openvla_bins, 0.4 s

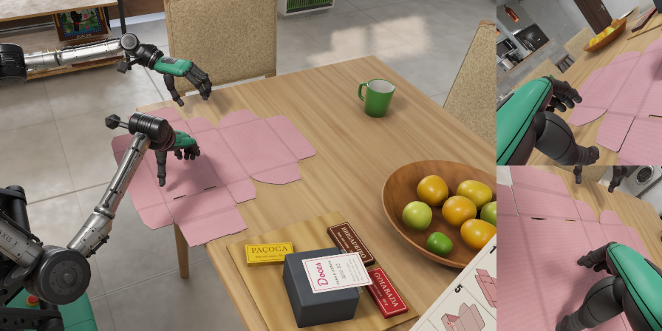R -184 4 1207, -3 76 65, 35 -60 72, 92, tips 15 -8 124, 21 97 127, 4 102 126, -12 102 122, -28 101 104. L -156 -187 1383, 43 79 44, -84 17 51, 70, tips 15 -4 124, 21 -90 126, 4 -89 125, -12 -90 122, -28 -92 108. Base. Camera 1591, 3 -76 -65

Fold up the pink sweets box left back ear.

125 140 142 128 120 121 246 128 128 128 128 128 128 128 128 128 128 128 128 128 128 128 141 136 147 117 182 133 186 128 128 128 128 128 128 128 128 128 128 128 128 128 128 128 128 128 128
